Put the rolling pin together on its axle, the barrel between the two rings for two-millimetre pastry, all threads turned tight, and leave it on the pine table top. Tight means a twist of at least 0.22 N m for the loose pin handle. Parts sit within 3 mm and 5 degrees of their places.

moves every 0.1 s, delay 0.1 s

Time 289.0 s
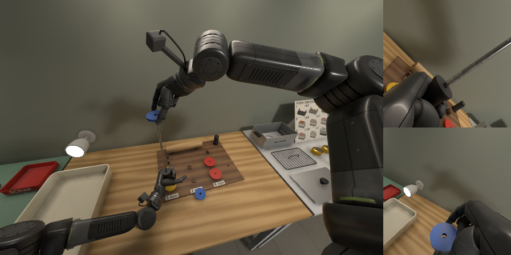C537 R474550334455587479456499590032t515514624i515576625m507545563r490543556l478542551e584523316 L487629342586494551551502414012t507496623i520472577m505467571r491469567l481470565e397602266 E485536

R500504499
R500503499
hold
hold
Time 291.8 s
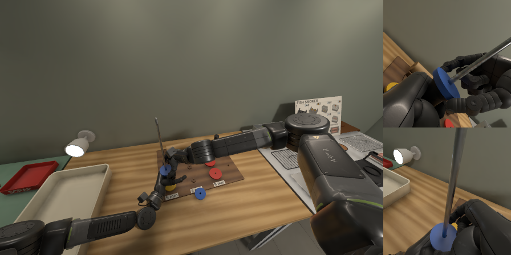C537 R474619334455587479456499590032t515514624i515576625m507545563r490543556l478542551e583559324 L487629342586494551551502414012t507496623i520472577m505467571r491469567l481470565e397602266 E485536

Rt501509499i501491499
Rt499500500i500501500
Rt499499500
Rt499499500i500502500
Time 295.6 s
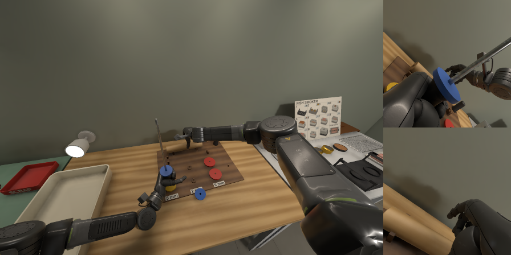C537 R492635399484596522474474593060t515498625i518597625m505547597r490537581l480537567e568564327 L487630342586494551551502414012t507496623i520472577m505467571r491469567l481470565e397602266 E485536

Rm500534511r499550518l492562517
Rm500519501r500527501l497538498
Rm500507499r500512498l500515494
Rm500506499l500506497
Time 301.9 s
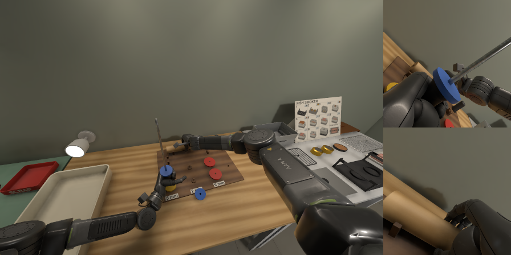C537 R489652404484596523474474593046t515516624i521577626m504577626r487577622l473576609e559576327 L487629342586494551551502414012t507496623i520472577m505467571r491469567l481470565e397602266 E485536

Rt500508499i500497499m500498498r500498499l500501500
Rt501521496i500494498m500497498r500497499l500503500
Rt502531493i500492497m500494498r500500499
R500499499500501500500t502527494i500490498r501497499l500500499
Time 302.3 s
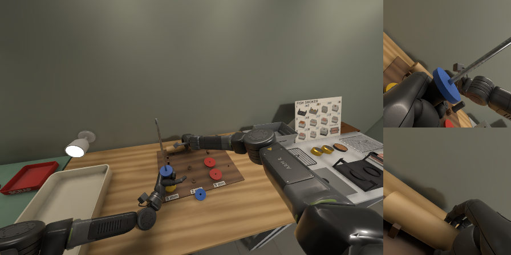C537 R489652404485596523473474593044t515516624i521575625m504575625r487575622l473574610e559576327 L487629342586494551551502414012t507496623i520472577m505467571r491469567l481470565e397602266 E485536

Rt502527494i500486498m500490498
Rl500499500
Rl500498500
Rr500497499
hold
R500497499
R500489498
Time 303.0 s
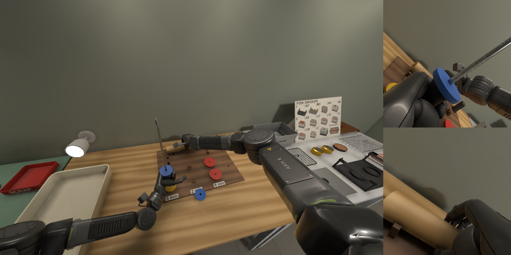C537 R489652404485596523474474593043t515517624i521575626m504575625r488576622l473574609e558576327 L487629342586494551551502414012t507496623i520472577m505467571r491469567l481470565e397602266 E485536

R500479498
R500464498
R500454497500500502500e512469504
R500445493499500505500
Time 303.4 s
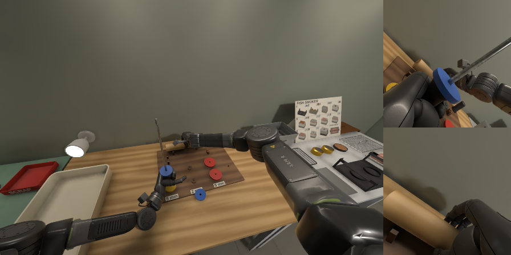C537 R489646403485596523474474593043t516517624i521575626m504575625r488575621l473573609e561572327 L487629341586494551551502414012t507496623i520472577m505467571r491469567l481470565e397602266 E485536

R500443488497500509500
R499444483496500512500
R498446479495500515500e530477494
R498447477495500517500e529481493
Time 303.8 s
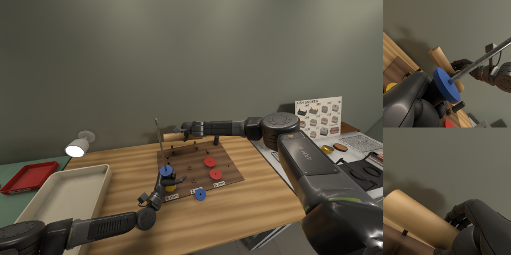C537 R488625399475595520477474594043t516517624i521575626m504575625r488575621l473573609e570560327 L487629342586494551551502414012t507496623i520472577m505467571r491469567l481470565e397602266 E485536

R497446477495500517500e529482491
R497447477495500517500t500527493r500498500l500498500e526484491
R497446477495500517500e524485490
R498447477495500517500e522487490
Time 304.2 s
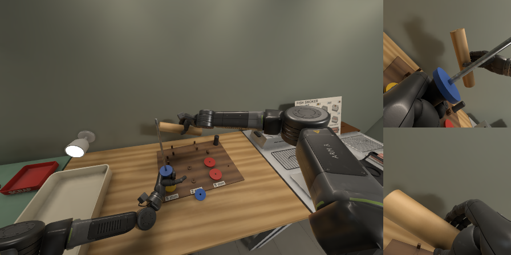C537 R486605391454588514483476596043t516517624i521575626m504575625r488575621l473573609e582553324 L487629342586494551551502414012t507496623i520472577m505467571r491469567l481470565e397602266 E485536

R497447477495499517500e520488490
R497448477496499517500e519492490
R497448477496500517500e518493490
R497448477495500517500e515494491
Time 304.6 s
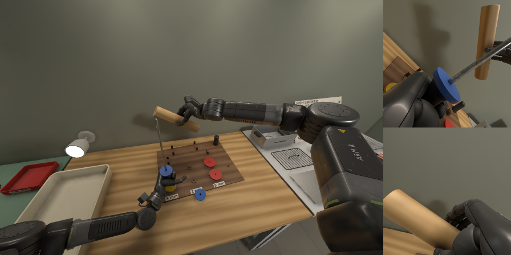C537 R485584382435576508488479597043t516517624i521575626m504575625r487575622l473572609e590549320 L487630342586494551551502414012t507496623i520472577m505467571r491469567l481470565e397602266 E485536

R496448477495500517500e514492491
R496449477495500517500e511492492
R496448476495500517500
R496448476495500517500
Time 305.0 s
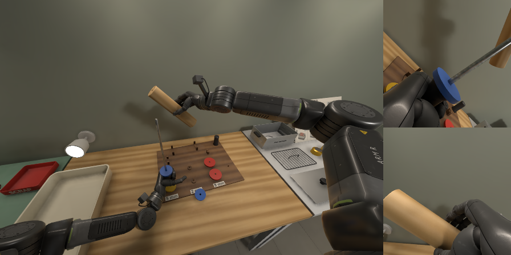C537 R483564374420559504493483598043t516517624i521575626m504575625r487575622l473572609e596546316 L487629342586494551551502414012t507496623i520472577m505467571r491469567l481470565e397602266 E485536

R496448476495499517500
R496449477495500517500
R496449477496500517500e503495497
R495449477496500516500e502494498
